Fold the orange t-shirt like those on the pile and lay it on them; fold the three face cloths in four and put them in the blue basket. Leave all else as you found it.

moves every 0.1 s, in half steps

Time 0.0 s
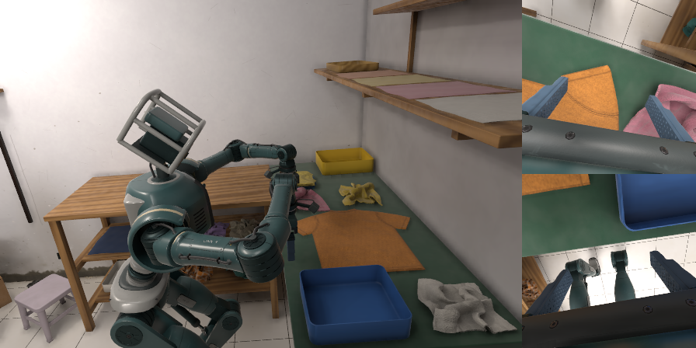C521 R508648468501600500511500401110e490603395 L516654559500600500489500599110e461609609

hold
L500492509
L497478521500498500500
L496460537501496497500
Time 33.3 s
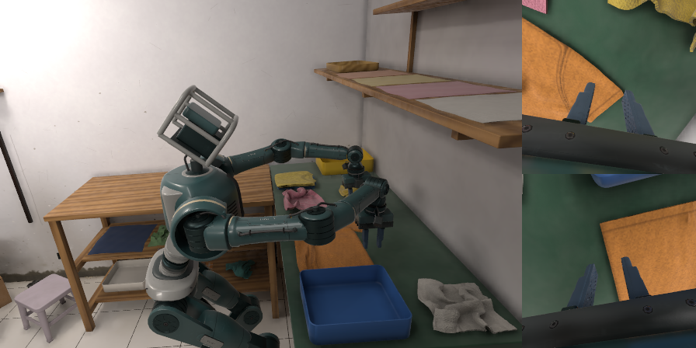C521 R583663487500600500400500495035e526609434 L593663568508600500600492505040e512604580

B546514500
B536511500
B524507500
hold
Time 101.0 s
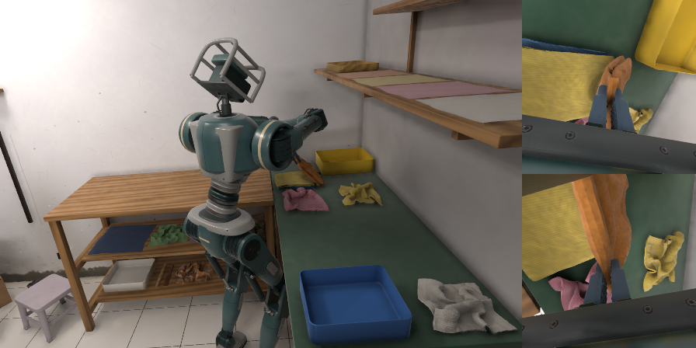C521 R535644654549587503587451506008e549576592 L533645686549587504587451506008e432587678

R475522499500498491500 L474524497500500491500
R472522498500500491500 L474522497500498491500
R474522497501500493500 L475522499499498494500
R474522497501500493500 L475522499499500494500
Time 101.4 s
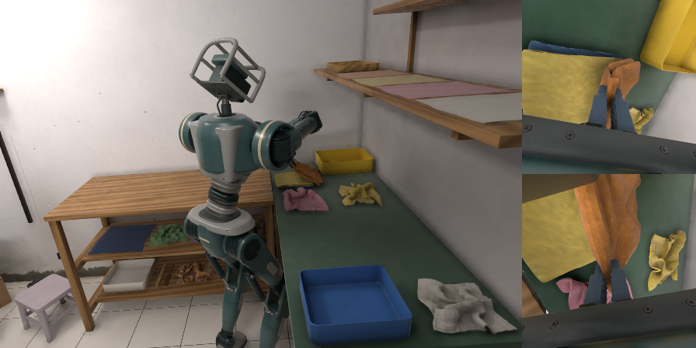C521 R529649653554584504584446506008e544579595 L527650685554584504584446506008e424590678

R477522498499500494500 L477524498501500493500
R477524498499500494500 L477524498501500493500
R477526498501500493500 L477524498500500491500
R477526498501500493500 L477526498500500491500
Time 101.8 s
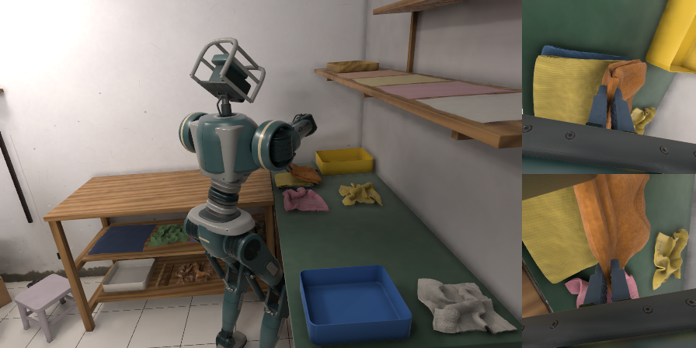C521 R524654653558581504581442505008e539582598 L522655684559581504581441506008e417593678

R477524498501500493500 L478526500501500493500
R479524499501500493500 L481526498499500494500
R481526498499500494500 L481526498499500494500
R483530497499500494500 L482528500500500496500
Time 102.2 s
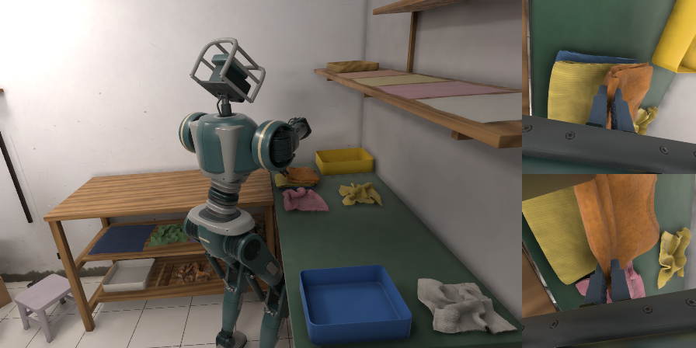C521 R520660652562578504578438505008e533586600 L518661684563578504578437505008e412596677

R484530499 L484530499500500496500
R487524500501500497500 L488524499
R490518498501500497500e490526503 L491518500501500497500
R495510498 L494510501e496498502
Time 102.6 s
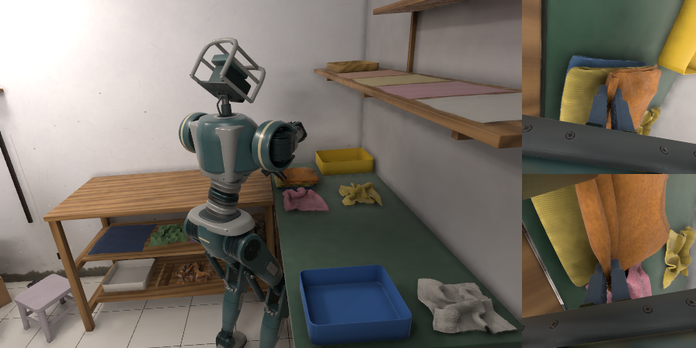C521 R517665652564576504576436505008e529591601 L515666684565576505576435505008e409599676

hold
hold
hold
hold
R496502500 L496500500
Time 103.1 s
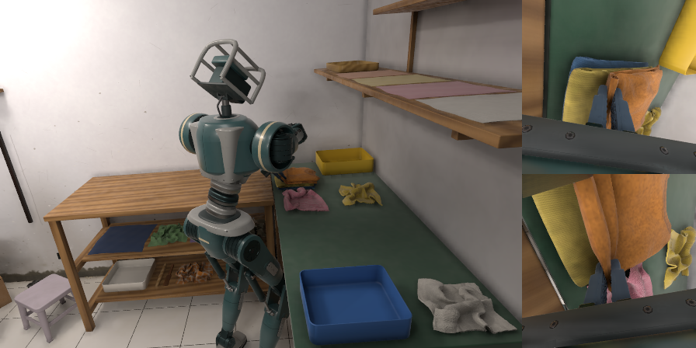C521 R517666652564576505576436505008e529592601 L514667684565576505576435505008e409598676

R488502499 L491502500498500501500
R486502498 L487502500
R487502500497498499506 L487502502500500500506
R493500499 L493500499
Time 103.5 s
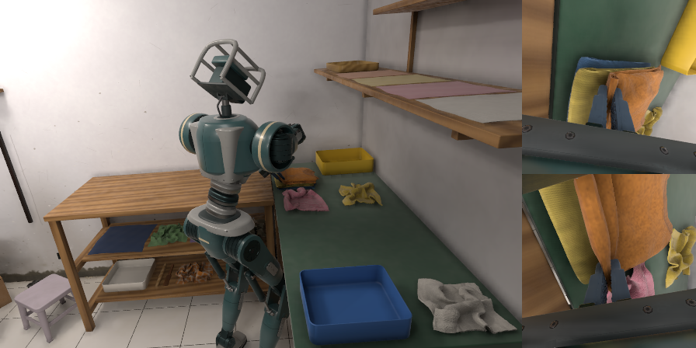C521 R514666652564576504576436506013e527593601 L512667684564576504576436505013e407598676

R497498499500500500509 L497498499500500500509
R502496499 L500496500
R503494501500500500508 L503494501500500500509
R503494501 L503494501
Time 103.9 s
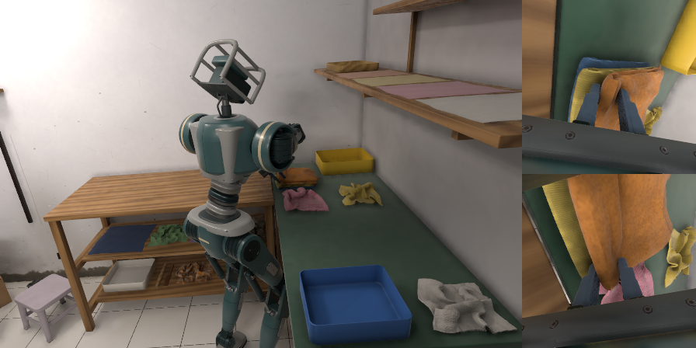C521 R514665652564576504576436506030e527592601 L512666684564576504576436505030e407598676

R500494500500500500504 L500494500500500500504
R496496500501500502500 L496494500499500503500
R491496500500500504500 L490496498500500504500
R484498499499500507500 L484498499501500506500
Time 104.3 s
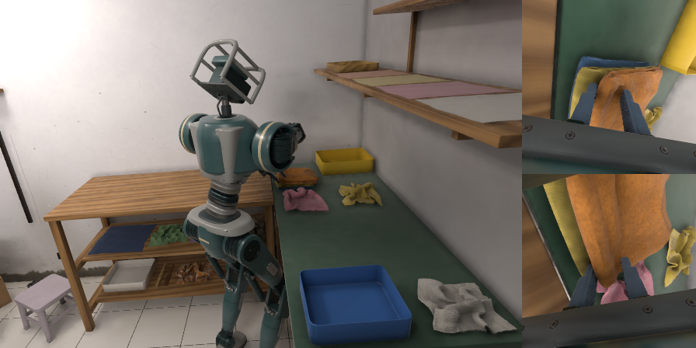C521 R513664652563577504577437506034e527592601 L511665684563577504577437505034e406597676

R478500500499500507500 L478500500500500509500
R472500498500500509500 L473500500499500512500
R470498497500500513500 L470500497499500512500
R468496498499500516500 L468498498500500513500
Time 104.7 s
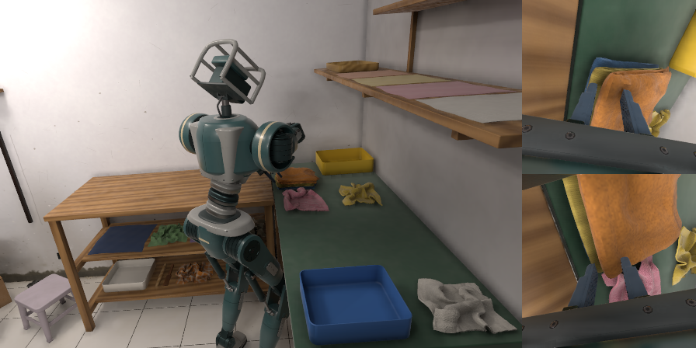C521 R507664651557582504582443506034e527592601 L505665683557582504582443506034e404595676

R464494499499500516500 L465496497500500518500
R463492498500500518500 L463492498499500521500
R463488498498500519500 L463486498498500519500
R468478498498502519500 L468478498499500516500
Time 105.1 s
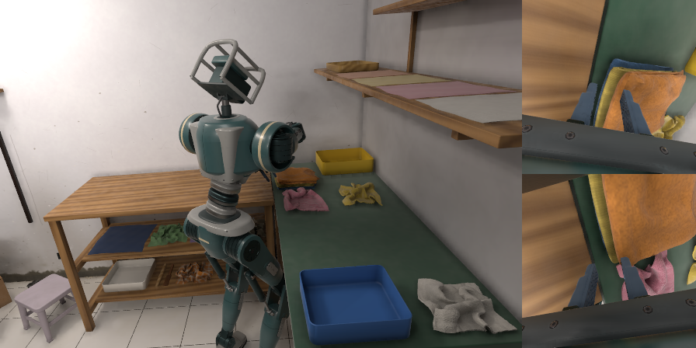C521 R500662651546589503589454507034e528591601 L498663683545589503589455506034e402592676

R472468498499502516500 L471468500499500516500
R479454499500500513500 L478456500499500516500
R485444501500500513500 L486444498498500514500
R494436501500500513500 L496436500500500513500
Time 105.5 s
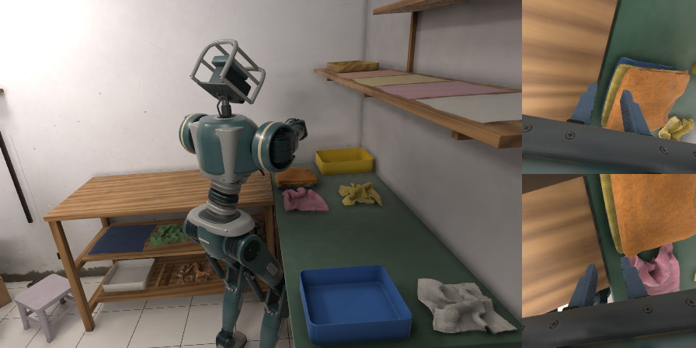C521 R495653650535593502593465506034e531587600 L493654683535594502593465507034e400587676

R503434501500500513500 L504434500500502513500e519468507
R513436500498500510500e526476490 L513436500498502510500e525468506
R519446502498500505500 L519444502499500507500
R514468502499500503500 L512468501
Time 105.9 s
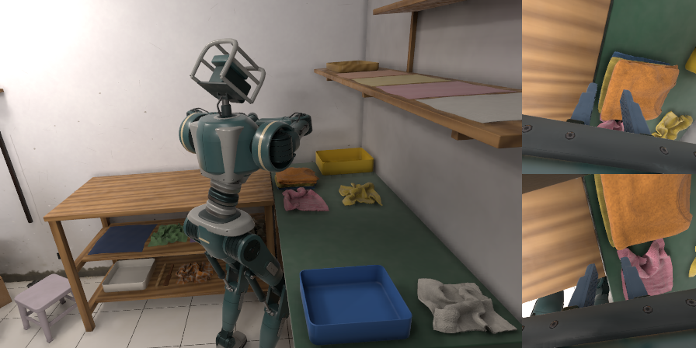C521 R497639651528596502596472507034e536581599 L495640683528596501596472506034e405581677

hold
hold
hold
hold
hold
